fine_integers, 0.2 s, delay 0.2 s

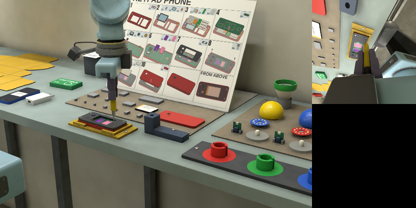R 404 -164 98, -1 0 -100, -86 -51 1, 12. Base. Camera -332 -830 421, 76 56 -34, 59 -81 -2
40394,-16387,9757,27298,-15496,-167,1166,0,0,0

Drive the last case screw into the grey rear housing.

40471,-16895,9457,16868,-26409,-197,0,1,-1,1
